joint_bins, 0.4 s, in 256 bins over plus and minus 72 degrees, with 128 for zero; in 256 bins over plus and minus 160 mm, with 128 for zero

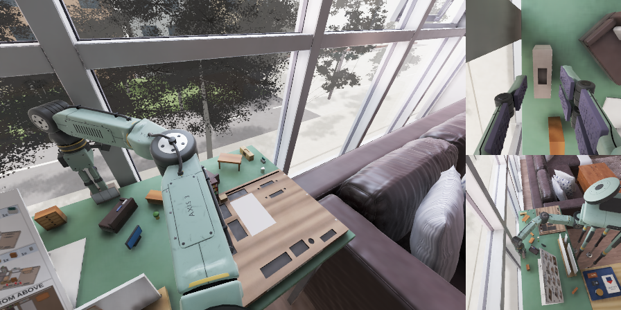R joints -10 104 -91 62 102 -96 -46, 703 428 87, 0 0 -100, -87 -48 0, 42. Torso joints 567. Base. Head -4 37. Camera 243 -6 531, 80 -6 -60, -7 -100 0

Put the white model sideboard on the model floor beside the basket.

129 126 124 131 128 133 129 90 128 128 128 128 128 128
